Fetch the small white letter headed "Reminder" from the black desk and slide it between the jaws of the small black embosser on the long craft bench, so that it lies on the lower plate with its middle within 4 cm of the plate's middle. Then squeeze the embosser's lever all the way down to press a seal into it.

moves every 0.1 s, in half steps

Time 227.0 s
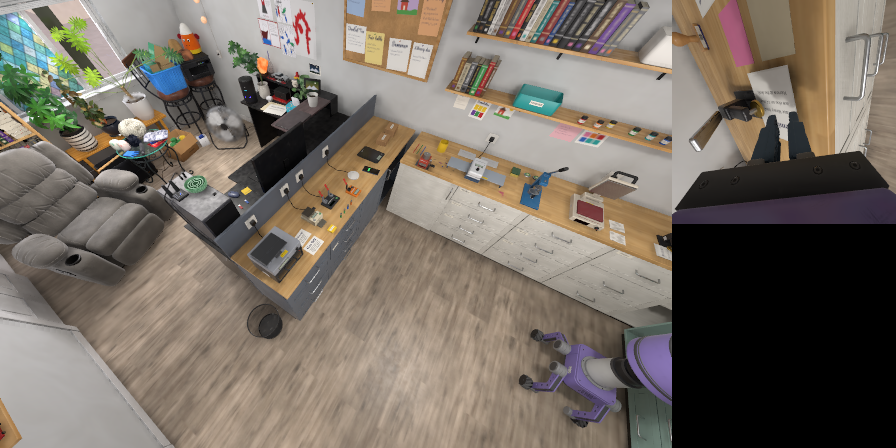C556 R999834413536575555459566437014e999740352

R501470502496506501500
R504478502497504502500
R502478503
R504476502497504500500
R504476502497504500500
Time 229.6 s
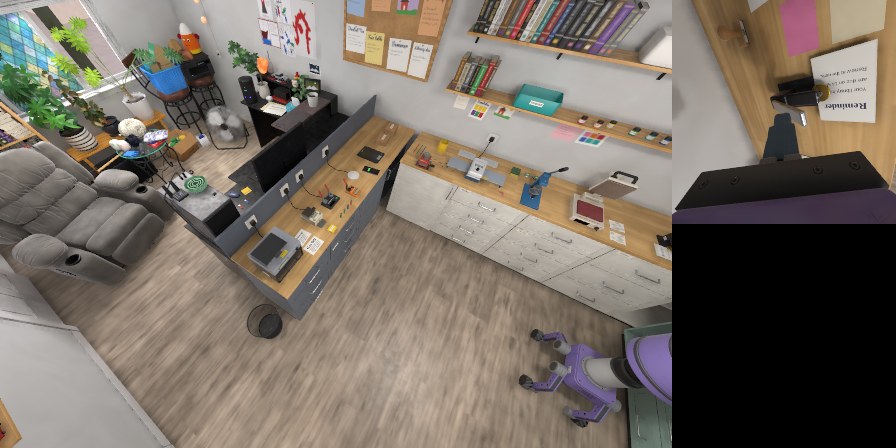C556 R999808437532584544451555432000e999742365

hold
R501496494
hold
hold
R499502498
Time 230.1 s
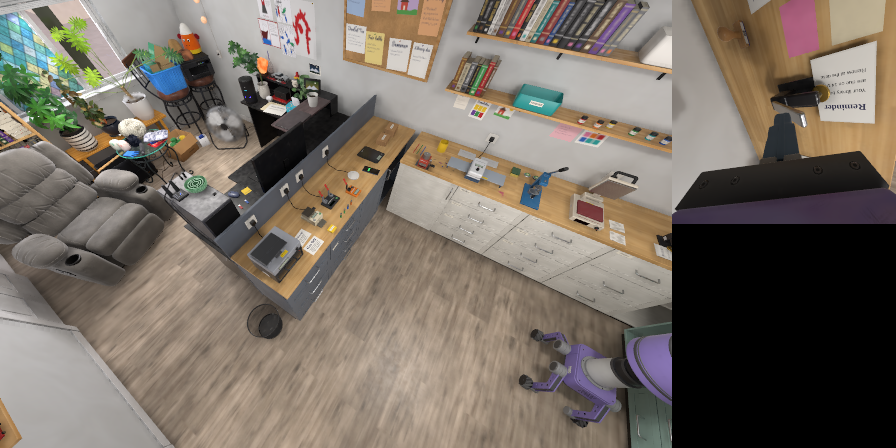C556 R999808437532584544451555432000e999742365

R499508498
R497516500
R496522498500500503500
R496524495
R496526491
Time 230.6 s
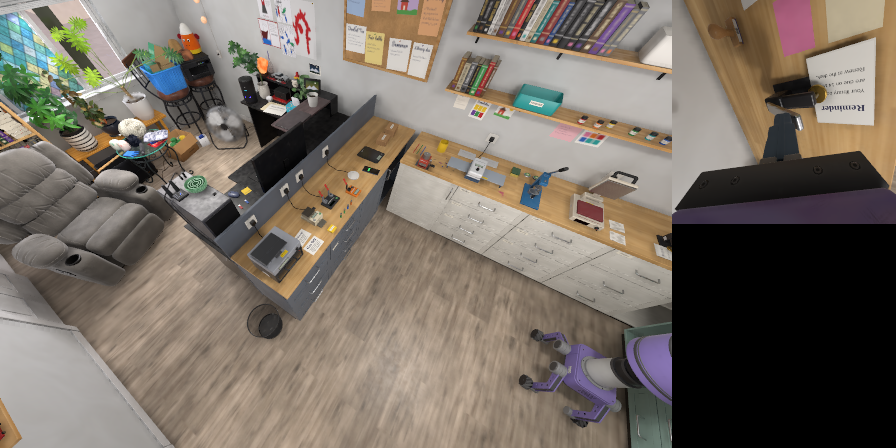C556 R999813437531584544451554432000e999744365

R496530491
R496530491
R496532491
R496534491
R497534492
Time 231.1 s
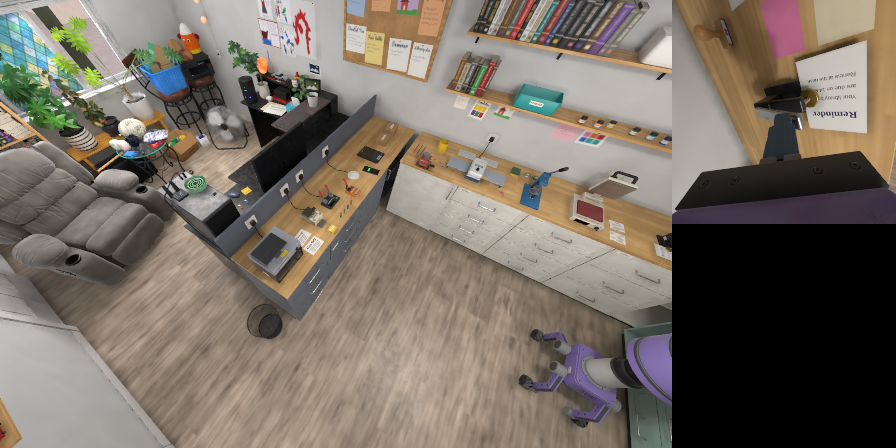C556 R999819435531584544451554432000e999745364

R497534492
R498534494
R498534494
R499532496
R499534496
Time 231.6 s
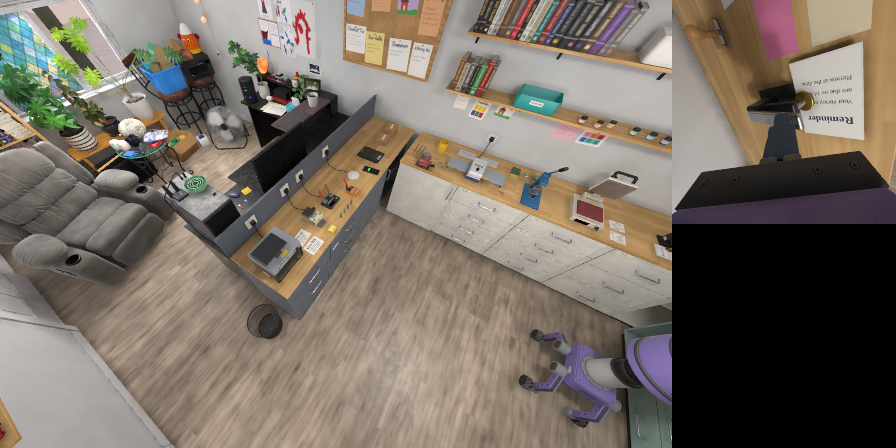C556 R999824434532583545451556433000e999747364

R499534496
R500536497
hold
hold
R500530497
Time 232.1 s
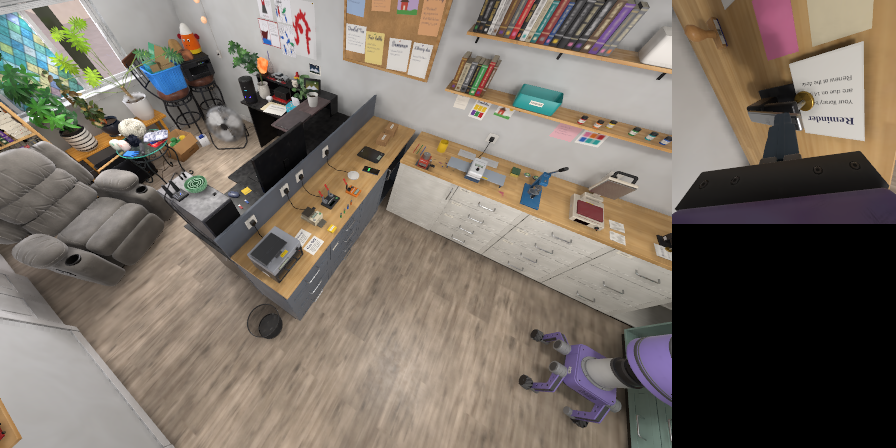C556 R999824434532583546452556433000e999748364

R500524497
R502510499
R501496502
R504478505e492506506
R504468509e496502511
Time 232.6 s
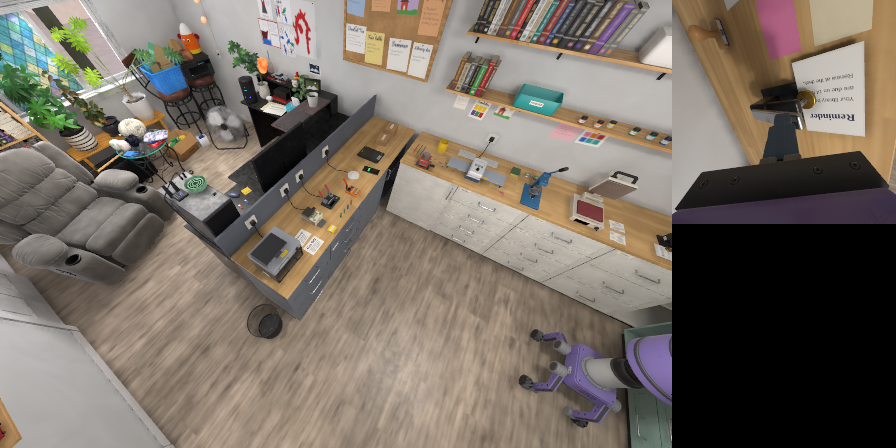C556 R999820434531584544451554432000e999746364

R505462514
R507458510500500500510
R502452503
R496440491500500500523
R484440465498502504500
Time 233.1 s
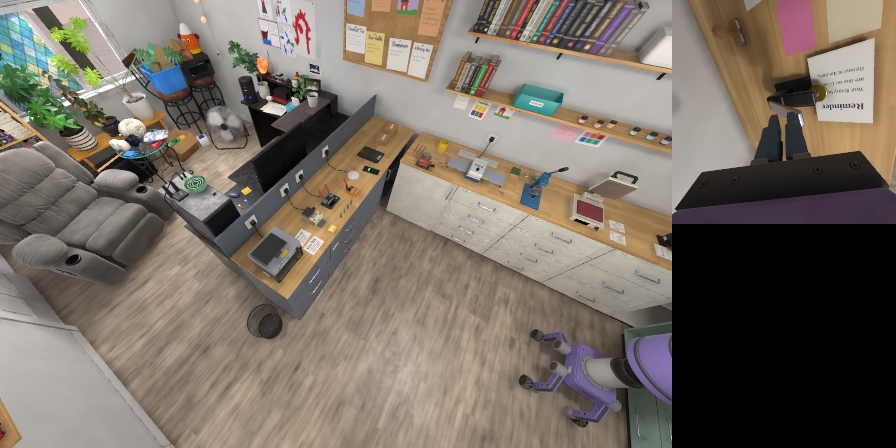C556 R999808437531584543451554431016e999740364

R472444443496502505523e488430461
R466458428495500504500e486432448
R464468422494500502523e490438440
R460476417495500504500e497442427
R459482416495500504513
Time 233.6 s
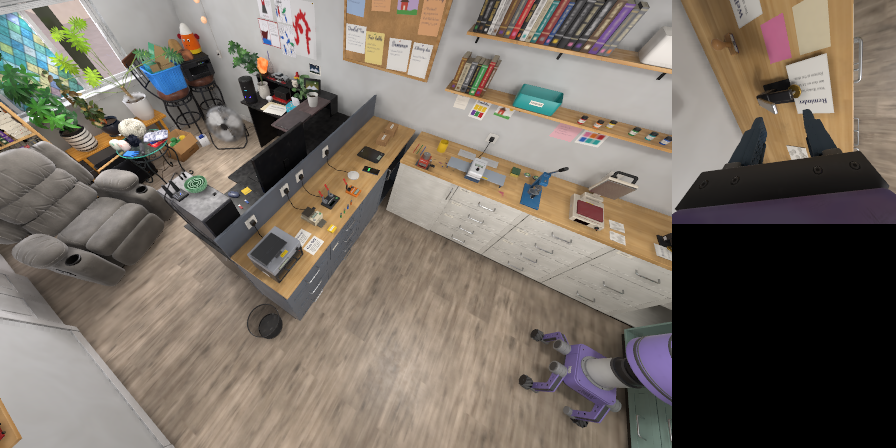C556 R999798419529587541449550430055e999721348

R459484419495500504500
R460486420495500504500
R467488433
R477492452498500504500
R488496471
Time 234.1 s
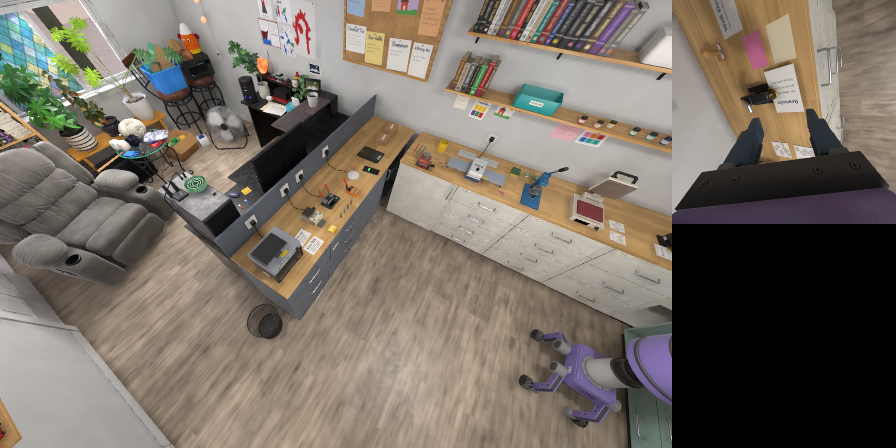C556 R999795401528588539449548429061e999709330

hold
hold
hold
hold
hold
R499496498
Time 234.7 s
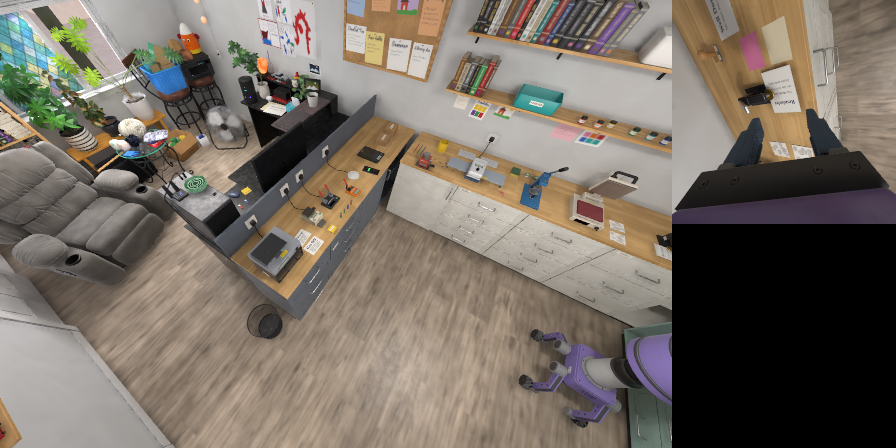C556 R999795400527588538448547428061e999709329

hold
hold
hold
hold
hold
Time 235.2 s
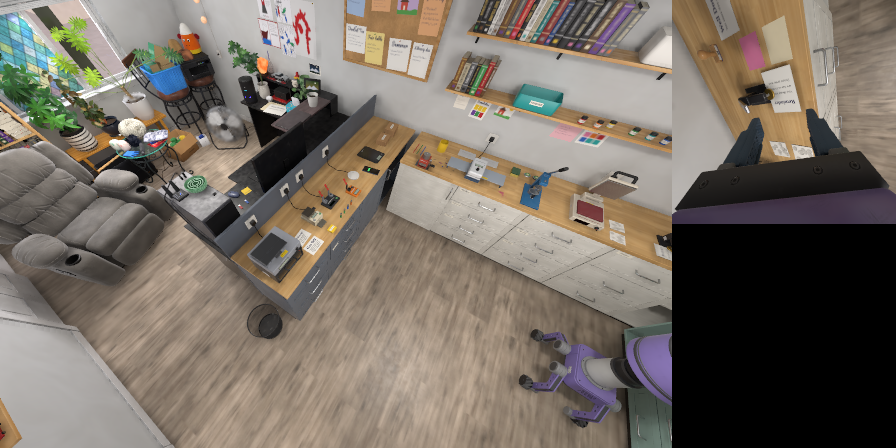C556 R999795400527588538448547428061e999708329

hold
hold
hold
hold
hold
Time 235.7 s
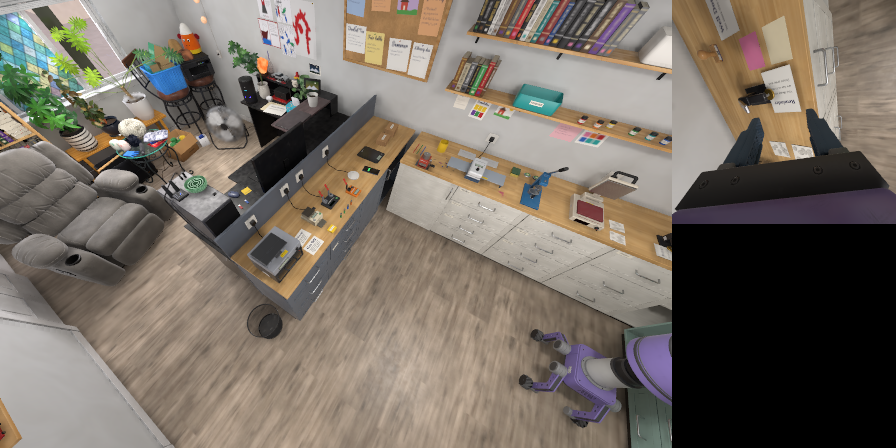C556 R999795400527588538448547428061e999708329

done
